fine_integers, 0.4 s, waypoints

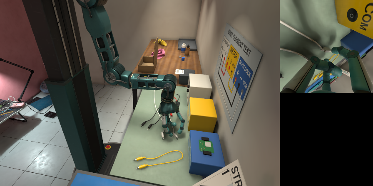R 449 -79 28, 33 -49 -81, 46 -67 59, 37, tips 0 29 107, 22 13 152, -22 13 152. Base. Camera 447 -690 629, -22 81 -54, 97 25 -2
44875,-7906,2764,24158,7470,2469,3730,0,2948,10661,2223,1284,15238,-2225,1285,15238,0,0,0

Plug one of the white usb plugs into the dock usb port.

44241,-8326,1709,24129,7554,2487,3685,0,2937,10669,2235,1310,15250,-2235,1310,15250,-1,0,3
